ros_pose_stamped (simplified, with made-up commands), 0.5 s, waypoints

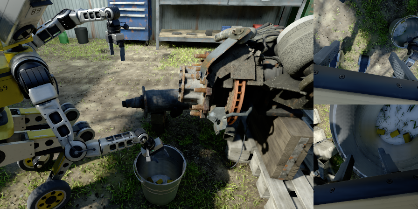R 456 -461 289, 46 -21 -86, -78 36 -50, 55. L 461 -68 742, 0 0 -100, 0 -100 0, 110. Camera 5 -991 1096, 51 65 -56, 78 -62 0
right_pose: {position: {x: 0.4559, y: -0.4614, z: 0.2888}, orientation: {x: -0.521, y: 0.813, z: -0.219, w: 0.141}}
right_gripper: {position: 0.0546}
left_pose: {position: {x: 0.4607, y: -0.0677, z: 0.7419}, orientation: {x: -1.000, y: 0.000, z: 0.000, w: 0.000}}
left_gripper: {position: 0.1100}

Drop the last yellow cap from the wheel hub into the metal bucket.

right_pose: {position: {x: 0.4558, y: -0.4620, z: 0.3826}, orientation: {x: -0.520, y: 0.813, z: -0.220, w: 0.142}}
left_pose: {position: {x: 0.4607, y: -0.0676, z: 0.7419}, orientation: {x: -1.000, y: 0.000, z: 0.000, w: 0.000}}
